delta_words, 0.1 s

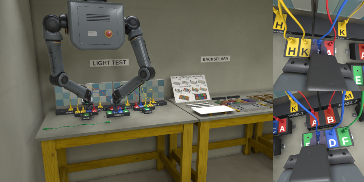R -196 522 1715, -19 68 71, 97 0 26, 12. L -439 523 1753, -13 71 69, 98 0 18, 12. Base. Camera 595, 0 21 98, 100 2 0

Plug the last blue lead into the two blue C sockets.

R left 1 down 6 close 12 L down 6 away 1 close 12 B500500500
